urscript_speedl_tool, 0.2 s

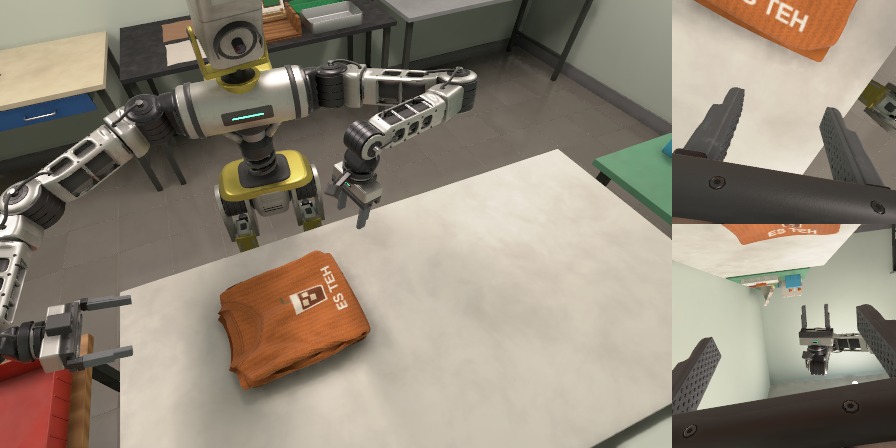R -433 638 282, 87 35 35, -41 10 91, 110. L 10 635 545, -12 99 -3, -61 -5 79, 62. Base. Camera 912, -3 78 63, 100 4 0

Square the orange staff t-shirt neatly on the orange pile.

speedl(in_tool([0.000, 0.000, 0.000, 0.00, 0.00, 0.00]), a=5) # right
rq_move(0) # right
speedl(in_tool([-0.023, -0.007, 0.069, -0.10, 0.27, -0.53]), a=5) # left
rq_move(130) # left
set_base([0.000, 0.000, 0.00])
